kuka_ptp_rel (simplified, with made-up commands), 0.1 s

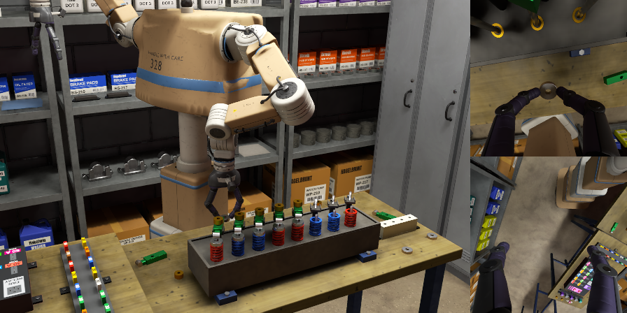R joints -12 146 31 110 -72 53 52, 311 -355 1334, 0 0 -100, 0 100 0, 126, tips 0 -74 146, 0 74 147. L joints 57 58 -95 126 -71 -34 -59, 211 321 922, 0 0 -100, 85 -53 0, 25, tips 0 20 146, 0 -21 146. Torso joints 673. Base. Camera 1167 1137 1582, -73 -59 -35, -63 78 0

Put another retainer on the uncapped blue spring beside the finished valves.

L: PTP_REL {A1 0.87, A2 5.00, A3 0.87, A4 2.88, A5 -0.25, A6 1.75, A7 -0.88}
L: GRIP(10.1)
